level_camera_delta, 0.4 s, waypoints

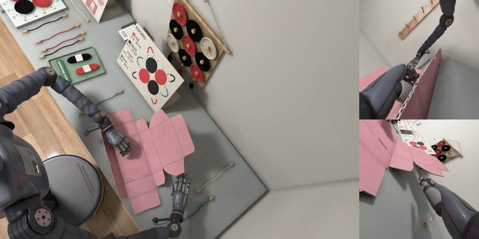R 244 1348 85, 43 80 42, -9 -42 90, 28, tips 55 104 75, 27 144 97, 4 149 108, -17 145 97, -40 123 85. L -83 1348 288, 44 75 -49, -49 66 57, 22, tips 16 -34 119, 21 -71 125, 4 -71 125, -12 -72 121, -27 -74 109. Camera 2169, 16 93 34, 99 -17 0

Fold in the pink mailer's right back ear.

R502502501500500500501t501500499i500499500m500505494l500500500 L500516502499499500527t501527504i501500500m500500500r500500500l500500500
